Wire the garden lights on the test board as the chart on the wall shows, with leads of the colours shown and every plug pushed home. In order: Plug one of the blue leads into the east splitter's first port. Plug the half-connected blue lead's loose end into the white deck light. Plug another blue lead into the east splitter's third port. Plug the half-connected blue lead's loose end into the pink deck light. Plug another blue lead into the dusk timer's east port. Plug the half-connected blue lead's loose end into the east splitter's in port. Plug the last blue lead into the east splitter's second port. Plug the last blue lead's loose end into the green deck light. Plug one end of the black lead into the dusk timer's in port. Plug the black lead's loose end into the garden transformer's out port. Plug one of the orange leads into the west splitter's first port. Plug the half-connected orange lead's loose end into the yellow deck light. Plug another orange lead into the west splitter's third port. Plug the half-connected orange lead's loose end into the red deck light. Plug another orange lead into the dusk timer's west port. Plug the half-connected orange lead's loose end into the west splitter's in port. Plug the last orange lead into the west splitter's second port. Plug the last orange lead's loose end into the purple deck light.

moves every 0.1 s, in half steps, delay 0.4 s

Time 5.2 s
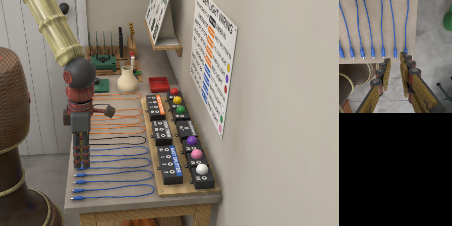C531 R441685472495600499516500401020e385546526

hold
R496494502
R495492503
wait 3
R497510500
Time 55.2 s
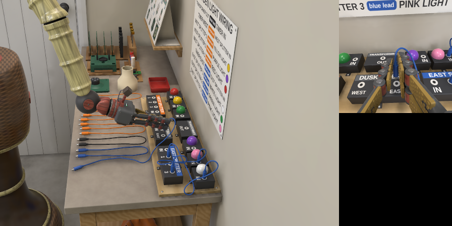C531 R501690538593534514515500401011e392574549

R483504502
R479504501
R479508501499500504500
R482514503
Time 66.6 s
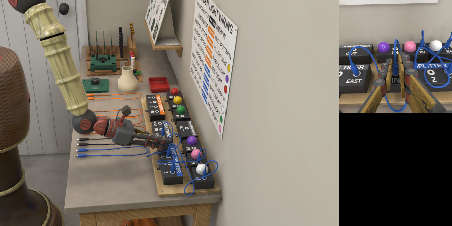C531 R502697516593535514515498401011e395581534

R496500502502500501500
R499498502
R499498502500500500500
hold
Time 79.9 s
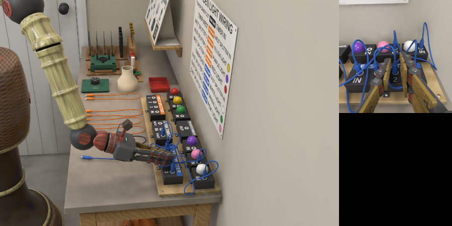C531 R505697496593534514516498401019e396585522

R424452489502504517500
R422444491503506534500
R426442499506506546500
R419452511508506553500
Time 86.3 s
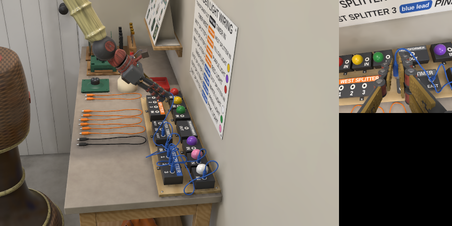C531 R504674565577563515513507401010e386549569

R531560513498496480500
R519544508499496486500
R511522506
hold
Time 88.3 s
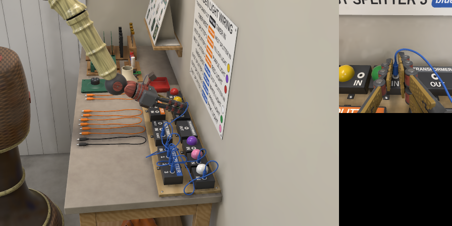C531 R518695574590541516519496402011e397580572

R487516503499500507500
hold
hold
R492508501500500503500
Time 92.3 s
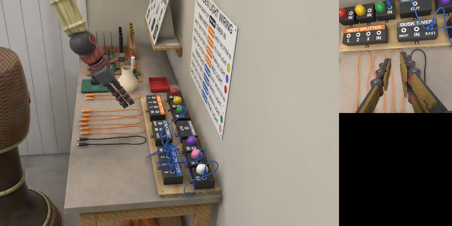C531 R460680554540589523517517403019e383528558

R429558476475498534500
R440550479476498529500
R456536482481500520500
R472524487487500513500
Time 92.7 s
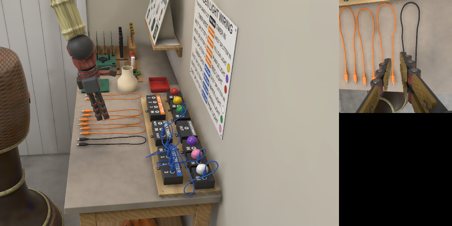C531 R441692546512598513516511402019e390529555

R484510494492500506500
R493502499
hold
hold
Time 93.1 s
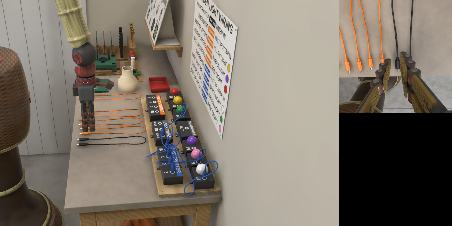C531 R432700542497600501515501401019e396533556

R497512500
R497528500
R494540501
R497542500
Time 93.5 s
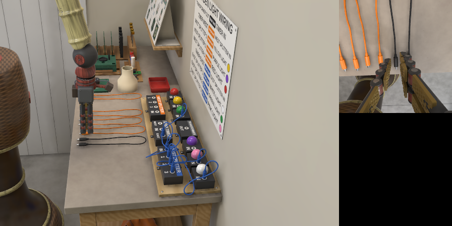C531 R431700542495600499515500401019e397534556

R497536500
R497526500
R497512500
hold
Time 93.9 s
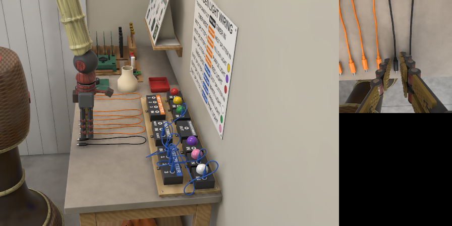C531 R431708542495600499515500401019e401540554

hold
R497506503502500501491
R497506503502500501491
R497506503500500500491
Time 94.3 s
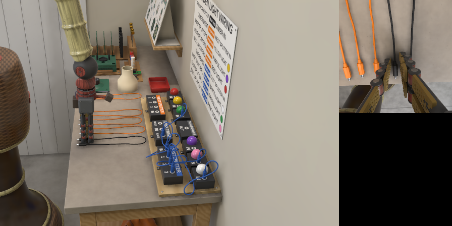C531 R431711542496600499516500401019e403542554

hold
hold
R497504503500498503492
R496504505
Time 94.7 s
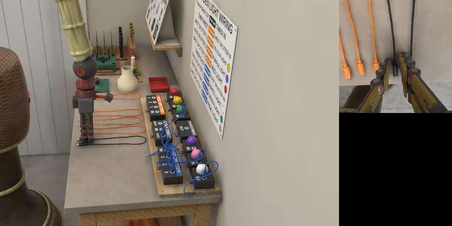C531 R431711542496600499515500401018e403542554

hold
R496504505502500501496
hold
hold
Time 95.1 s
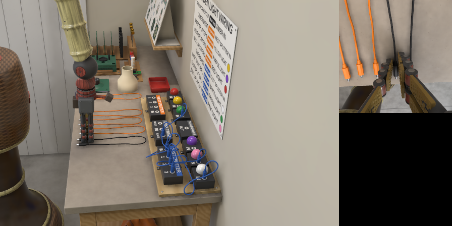C531 R431711541496600498516499401011e403542554

hold
R496498505503498500500
R499486504505498497500
R503466503509500492500
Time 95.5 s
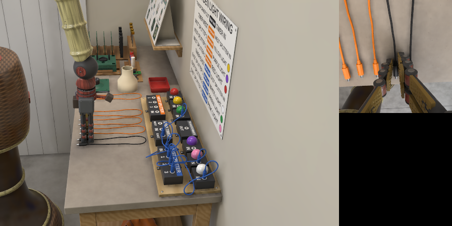C531 R431711541496600498515499401011e403542554

R510438500516502484500
R521424499521502478500
R538428500523502472500
R556436502523502469500
R574440504522504464500
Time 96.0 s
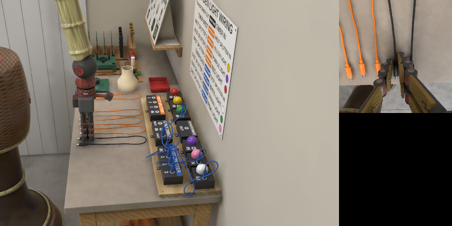C531 R432707542499600502516502401011e398537552

R589440506520506457500
R597444508515508450500
R600452507509510445500
R602464508502510444500
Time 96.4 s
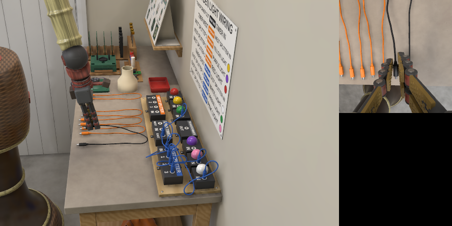C531 R440694542518597516515514402011e388531550

R602476511497508443500
R601488513493506445500
R599496514492506444500
R597500515492506447500
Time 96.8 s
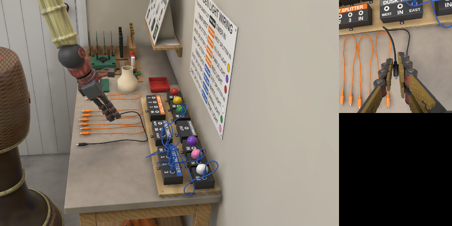C531 R460685543550584523515517403011e381536552

R591506512493506448500
R578518512496504455500
R561530511498502465500
R541528510499500476500
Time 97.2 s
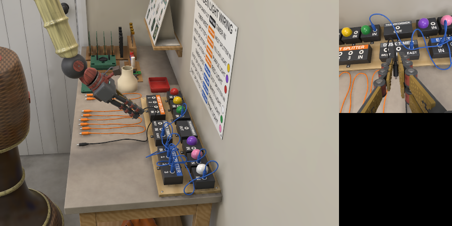C531 R481683545577561517516507402011e383551555

R524520509500500484500
R508508506502500491500
hold
R497496503
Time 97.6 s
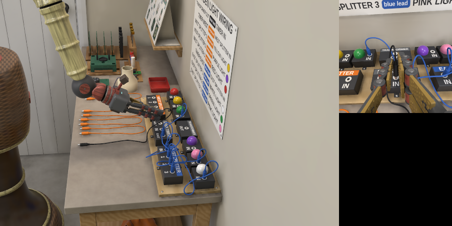C531 R497688547591539514515500401011e391569555

hold
hold
hold
R500508503497500500500
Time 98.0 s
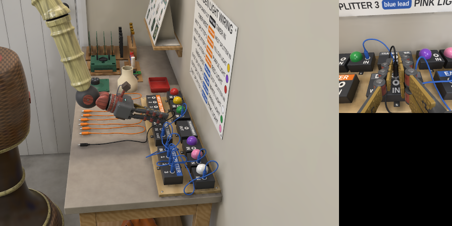C531 R499691548593534514515500401011e392572555

R500520503496500499500
R499524502
R494518501
R490506500499502502500
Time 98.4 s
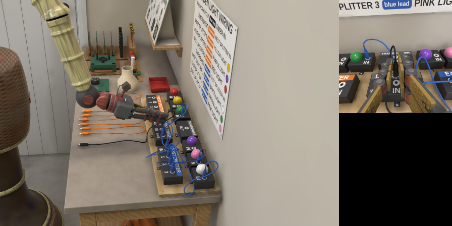C531 R499691548593534514515500401011e393573555

R483504499
R480504499
R479508501
R483514502
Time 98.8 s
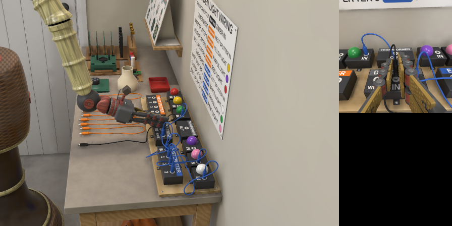C531 R499695548593533514516498401011e394576555

R485518503499500507500
R487520503
R486520504
R486520504
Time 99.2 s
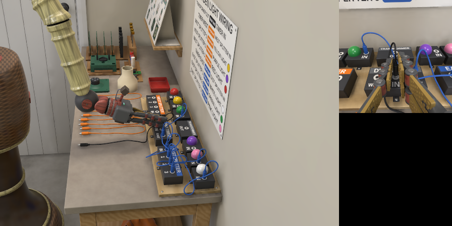C531 R497695548593533513515498401011e393576554

hold
R487514503
R487512503
R493506502500500503500
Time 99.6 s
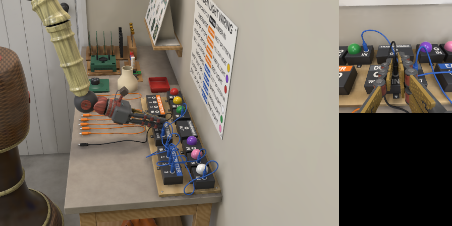C531 R497697548593534513515498401011e393577554

R497500500502500501500
R499498502
Re486514507
hold
hold
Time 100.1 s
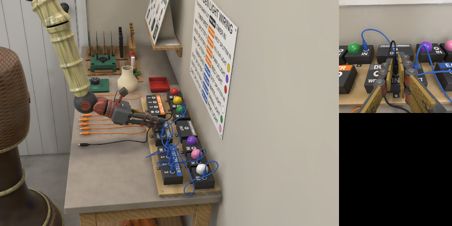C531 R497697548593534513515498401011e393577554

Re495512503
hold
hold
hold
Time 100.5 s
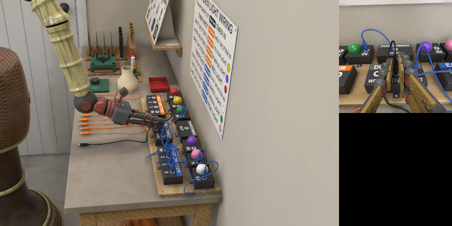C531 R497697548593534513515498401011e392577555

R497498500500500500510
R497498500500500500508
hold
hold
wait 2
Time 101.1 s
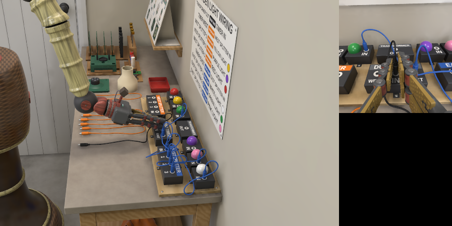C531 R497697548593534513515498401011e392578555

hold
hold
R489492501
R476488498
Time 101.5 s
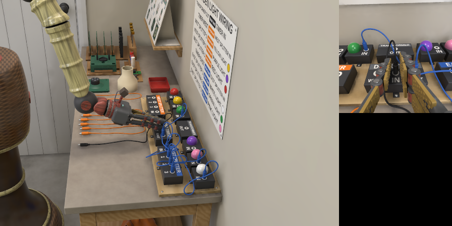C531 R497697548593534513515498401019e392578555

R455480494500500503500
R435466491501500506500
R425454490502498517500
R425444490503498534500
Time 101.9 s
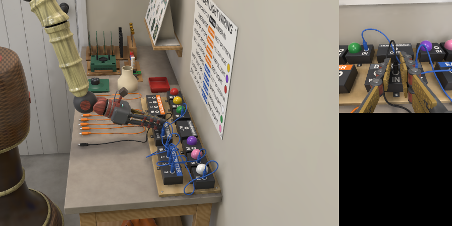C531 R495696548593534513515498401019e391577555

R429442488504498545500
R425452485507498552500
R417472481507496555500
R415484474508494556500
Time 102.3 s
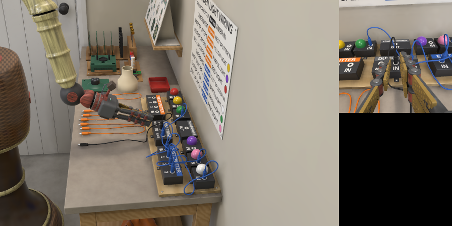C531 R481689545588545514515501401019e382562554

R414500473506494556500
R415512474504492555500
R418522477498492553500
R426528480495492550500
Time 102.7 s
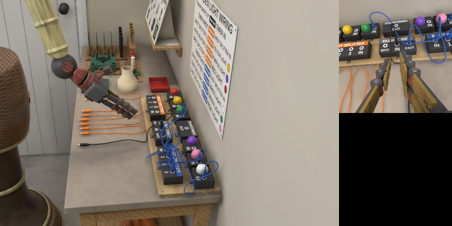C531 R465682542567572519515512402019e375540553

R432532483490494546500
R439538486486494543500
R446540490478496539500
R455540492476496535500
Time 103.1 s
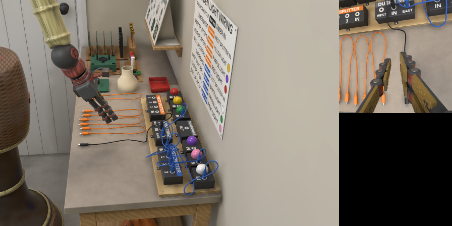C531 R449686537536591521514517403019e381531548

R458540494476498532500
R464534494480500528500
R475524495483500520500
R487512497488500511500
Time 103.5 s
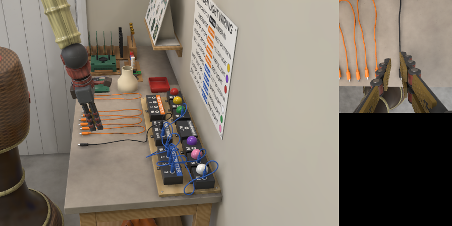C531 R439694534510599511513509401019e390531549

hold
R497498500
hold
hold
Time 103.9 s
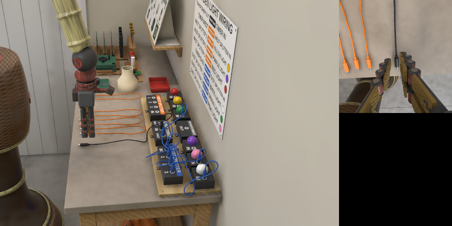C531 R434700533496600500513501401019e396535551

R497512500
R497526500
R494540501500498503500
R497542500
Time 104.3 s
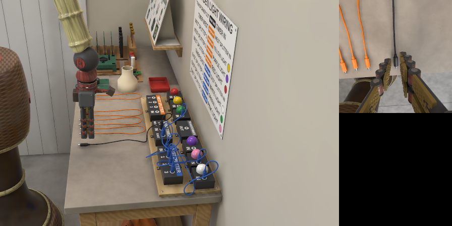C531 R433700533495600499513500401019e396535551

R496536502
R496526502
R497512500
R497502500
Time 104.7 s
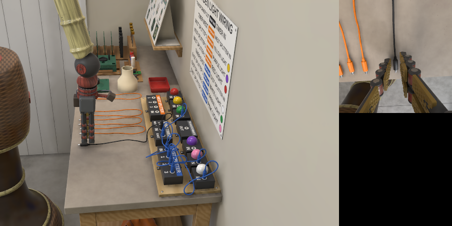C531 R433707533494600499514500401019e400541549

hold
hold
R497500500500500500489
hold
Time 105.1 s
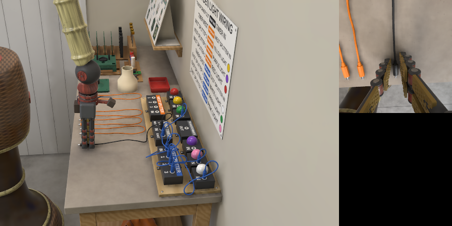C531 R433711533494600499514500401019e402544549

hold
hold
hold
R497500503
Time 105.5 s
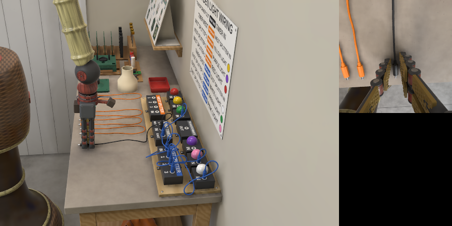C531 R433711533495600499514500401019e402544549

hold
hold
R496500502500500500496
R496498502500500500504
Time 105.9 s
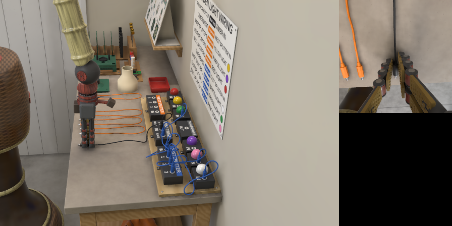C531 R433711533495600499513500401011e402544549

R499492502501500498500
R500478503505500497500
R509454502508500491500
R516430503511500486500
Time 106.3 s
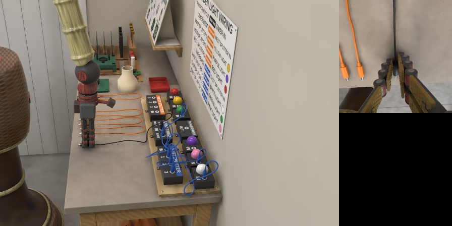C531 R433711533495600499513499401011e402544549

R536414506517500480500
R562410510524502473500
R588412516527502468500
R607416518526504462500
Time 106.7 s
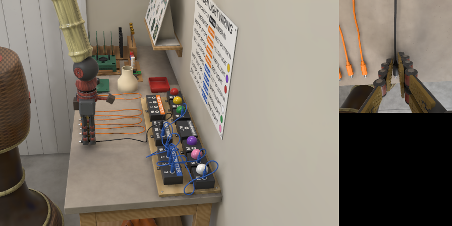C531 R435704533500600503514503401011e397538549

R617424524520504460500
R625434525513506456500
R628446527507506454500
R631458530504506451500
